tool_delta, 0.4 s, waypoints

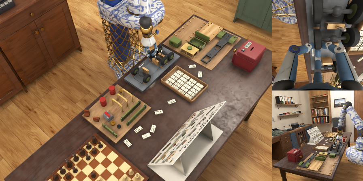R 5 1311 1267, 7 100 -6, 32 -8 -94, 15, tips 0 -17 146, 15 10 147, -10 6 145. Base. Camera 1398, -5 80 60, 100 6 0

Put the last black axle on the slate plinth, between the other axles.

R500500502499500501485t500511495i485486490m507497497 B500500500
